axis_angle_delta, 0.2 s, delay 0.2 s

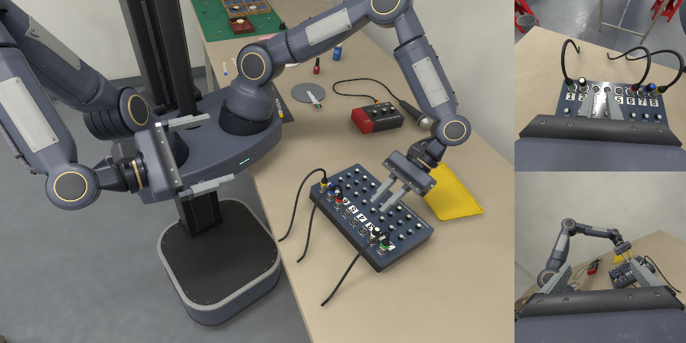R 362 -104 375, 14 99 -7, 90 -16 -41, 110. L 508 240 124, -5 -69 -72, -100 6 1, 21. Base. Camera 760 -275 768, -58 37 -73, 56 83 -2

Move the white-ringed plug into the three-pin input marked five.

right position: 0.0 0.0 0.0; rotation: 0.46 -0.78 0.42 0.1
left position: 4.1 -1.1 -0.8; rotation: 0.08 -0.71 0.70 0.2
base: 0.0 0.0 0.0
